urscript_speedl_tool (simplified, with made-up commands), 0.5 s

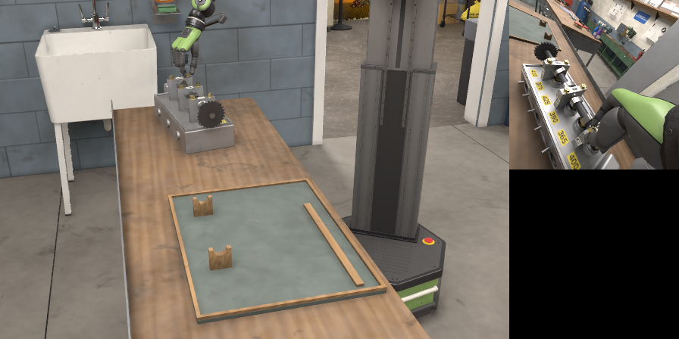R -221 544 1887, 0 100 -1, -60 -1 -80, 6, tips 17 33 125, 15 63 125, 7 45 70, -11 41 61. Base. Camera 1562, -1 43 90, 100 1 0

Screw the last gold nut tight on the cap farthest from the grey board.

speedl(in_tool([0.000, 0.000, 0.000, 0.00, 0.00, 0.00]), a=5)
rq_move(255)
set_thumb([-0.017, 0.019, -0.001])
set_index([0.019, -0.019, -0.003])
set_middle([0.000, 0.000, 0.000])
set_ring([0.000, 0.000, 0.000])
set_base([0.000, 0.000, 0.000])
